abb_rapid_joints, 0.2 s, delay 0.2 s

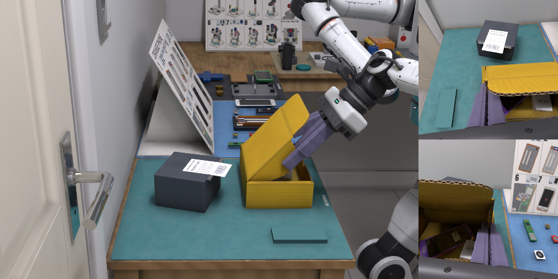R joints 99 4 -121 118 -142 103 140, 496 -62 866, 85 -23 -47, -29 -96 -6, 2. L joints 87 41 -92 121 45 -73 79, 535 100 884, 65 -15 -74, -16 -99 6, 2. Torso joints 280. Base. Camera 928 1028 1355, -22 -89 -39, -97 24 0
T_ROB_R: MoveAbsJ [99.4,4.0,-121.1,118.1,-141.6,103.1,140.1], vmax, fine, tool0;
T_ROB_R: g_MoveTo 2.1;
T_ROB_L: MoveAbsJ [86.5,41.4,-91.9,121.5,45.3,-73.2,79.1], vmax, fine, tool0;
T_ROB_L: g_MoveTo 2.1;
Set_torso [279.6];
Set_base [0.0,0.0,0.0];

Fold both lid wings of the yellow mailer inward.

T_ROB_R: MoveAbsJ [99.5,4.2,-120.9,118.1,-141.4,102.9,140.0], vmax, fine, tool0;
T_ROB_R: g_MoveTo 0.0;
T_ROB_L: MoveAbsJ [86.4,41.4,-91.9,121.5,45.3,-73.2,79.0], vmax, fine, tool0;
T_ROB_L: g_MoveTo 67.6;
Set_base [0.1,0.0,0.0];
